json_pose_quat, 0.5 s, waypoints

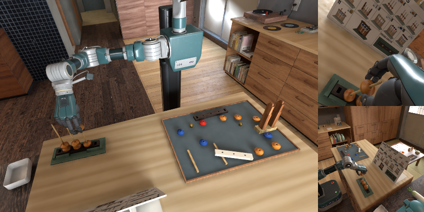R 401 -583 944, 2 0 -100, 100 -8 2, 27, tips 16 25 124, 24 67 125, 6 67 125, -10 42 59, -22 41 53. Base. Camera 980 -398 1444, -74 20 -64, 30 95 -6
{"arm": {"position": [0.401, -0.583, 0.944], "rotation": [0.005, 0.735, 0.678, 0.006], "gripper": 0.027, "thumb": [0.016, 0.025, 0.124], "index": [0.024, 0.067, 0.125], "middle": [0.006, 0.067, 0.125], "ring": [-0.010, 0.042, 0.059], "little": [-0.022, 0.041, 0.053]}, "base": [0.000, 0.000, 0.000]}

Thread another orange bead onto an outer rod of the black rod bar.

{"arm": {"position": [0.401, -0.583, 0.940], "rotation": [0.005, 0.735, 0.678, 0.007], "gripper": 0.012, "thumb": [0.016, 0.030, 0.123], "index": [0.024, 0.064, 0.125], "middle": [0.007, 0.066, 0.125], "ring": [-0.010, 0.041, 0.059], "little": [-0.021, 0.041, 0.054]}, "base": [0.000, -0.001, -0.001]}
